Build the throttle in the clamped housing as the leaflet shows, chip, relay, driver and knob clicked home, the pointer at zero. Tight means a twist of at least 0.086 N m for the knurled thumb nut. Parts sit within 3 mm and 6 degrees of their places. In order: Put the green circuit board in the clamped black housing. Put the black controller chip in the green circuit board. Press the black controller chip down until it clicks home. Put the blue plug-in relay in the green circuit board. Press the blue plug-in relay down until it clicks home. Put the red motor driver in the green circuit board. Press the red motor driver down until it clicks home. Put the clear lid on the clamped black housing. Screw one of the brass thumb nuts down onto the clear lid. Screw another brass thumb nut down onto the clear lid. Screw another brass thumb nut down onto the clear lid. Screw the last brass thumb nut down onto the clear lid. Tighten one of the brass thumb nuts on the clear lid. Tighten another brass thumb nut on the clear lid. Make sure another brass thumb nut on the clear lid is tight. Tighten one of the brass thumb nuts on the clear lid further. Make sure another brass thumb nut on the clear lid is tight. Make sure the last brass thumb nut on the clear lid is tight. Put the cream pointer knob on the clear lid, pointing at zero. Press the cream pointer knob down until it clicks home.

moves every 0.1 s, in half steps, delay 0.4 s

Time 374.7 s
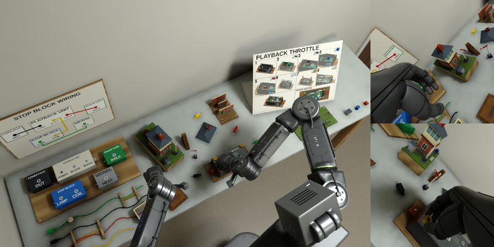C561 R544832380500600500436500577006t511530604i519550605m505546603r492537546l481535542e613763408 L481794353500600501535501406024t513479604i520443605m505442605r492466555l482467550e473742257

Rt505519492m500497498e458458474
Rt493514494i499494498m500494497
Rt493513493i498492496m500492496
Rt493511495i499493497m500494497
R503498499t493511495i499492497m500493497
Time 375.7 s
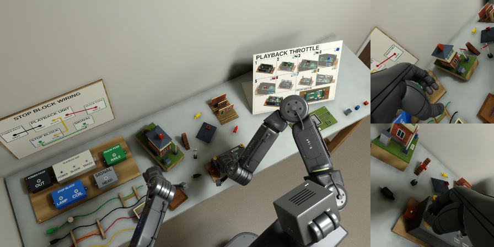C561 R543832380500600500466500594000t523542599i519548604m505547603r492537546l481535542e598749401 L481794353500600501535500406024t513479604i520443605m505442605r492466555l482467550e473742257

Rt494512494m499491496
Rt494511494
hold
Rt495508495i499492497m499493497r500499501l500500501
Rt493496500i500500499m500500499l500500502
Rt491483503i501508501m500508501r500497505l501498506
Rt491478505i501511502m501511502r500498508l501499504
Rt490476505m500510502
Rt488474506m500504501l500500501
Rt488480503i500501500l500500501
Rt497497501i500499499r500500501l500500501
Rt502505500l500500501
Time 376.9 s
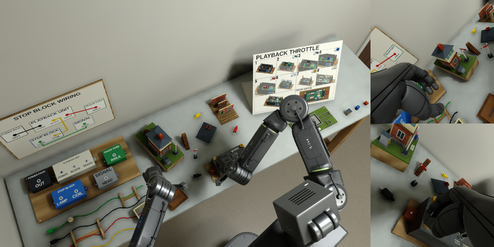C561 R542832380500600500466500594002t521539599i519554605m505553604r492534552l482533547e598749401 L480794353500600501535500406024t513479604i520443605m505442605r492466555l482467550e473742257

R503498499t504507500i500499499l500500501e497490495
R505496497500486500500t503505500i501499499e502468488
R506494496500458500500l501499501e522458490
R505494497500426500500
R505496497500398500500i500501501e606522535
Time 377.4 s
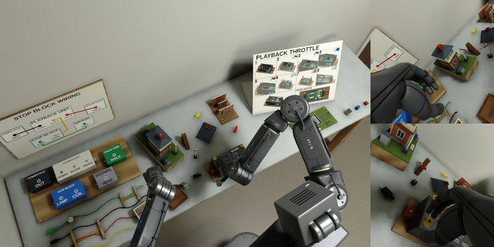C561 R543832380500600500466500594030t509515605i520558606m505557605r492534555l482534548e598749401 L481794353500600501535501406024t513479604i520443605m505442605r492466555l482467550e473742257

R504498499500382500500e643568553
R506500502499374502500e653590548
R505500504499372502500e630574528
R505500504499372502500e588532508
R502498501499378504500e541498497
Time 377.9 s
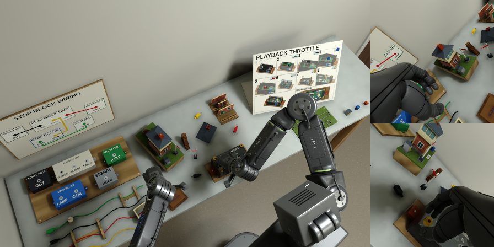C561 R543832379500600500442500582023t513521605i520557605m505557605r492534556l482533550e606744402 L481794352500600501535501406024t513479604i520443605m505442605r492466555l482467550e473742257

R496498501498392506500e513504500
R491500501498418508500t500506500i500494500e503524505
R493500502498450506500e500528506
Rt500506500i500493500
Rt500505498i499497499m500497499
